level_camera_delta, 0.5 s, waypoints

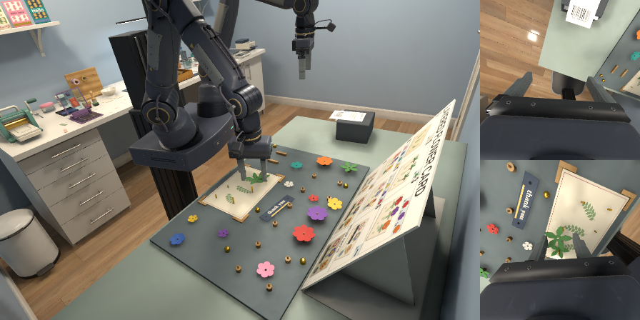R -18 455 630, 0 100 0, -97 0 24, 50. L 211 294 1045, 0 100 0, -36 0 -93, 110. Base. Camera 522, -7 53 84, 99 13 0

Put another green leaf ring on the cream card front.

R486509497500511500498 L500500500500500500500 B500500500
